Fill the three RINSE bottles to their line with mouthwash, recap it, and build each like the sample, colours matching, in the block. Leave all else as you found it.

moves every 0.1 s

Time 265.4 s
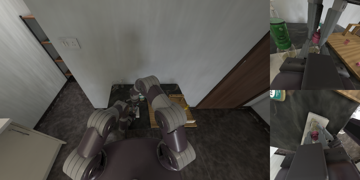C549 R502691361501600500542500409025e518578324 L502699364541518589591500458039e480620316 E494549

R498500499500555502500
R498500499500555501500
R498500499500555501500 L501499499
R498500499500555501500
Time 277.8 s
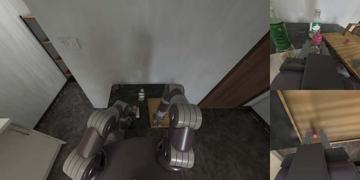C549 R555718337500600500600500503035e553592326 L503699364541519589591500458039e480620316 E494549

Re500499508
hold
hold
hold
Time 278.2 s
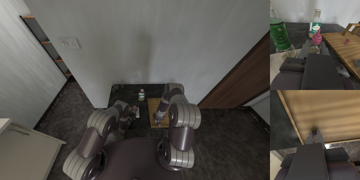C549 R555718337500600500600500503014e553592327 L503699364541519589591500458039e480620316 E494549

R499485499
R498470500
R492463503500498500500
R483463507500496500500
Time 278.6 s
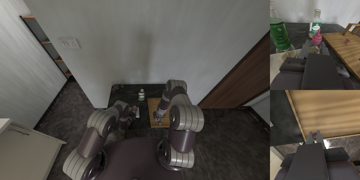C549 R553708338500600501600500504014e552582325 L503699364541519589591500458039e480620316 E494549

R473467511499495500500
R465472514499493500500
R461474516500492500500
R460474517500492500500
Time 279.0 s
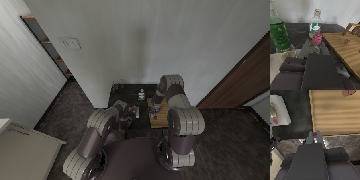C549 R543697343501600500599499512014e541572321 L503699364541519589591500458039e480620316 E494549

R460474517500492501500
R459474517500492501500
R459473516500492501500
R460473517500491501500
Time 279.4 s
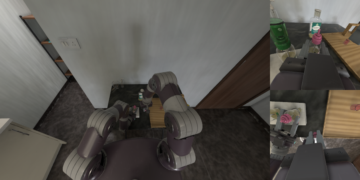C549 R524684351501600501597499525014e531566318 L503699364541519589591500458039e481620316 E494549

R460474517499491501500
R460475516499492501500
R463478515500493500500
R467485513500493500500
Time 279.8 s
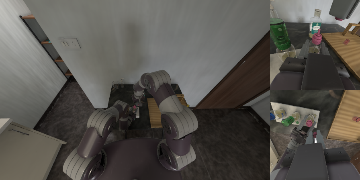C549 R507674359501600500593499537014e524564316 L503699364541519589591500458039e481620316 E494549

R479500508
R491515503501498501500
R498514501
R500505499
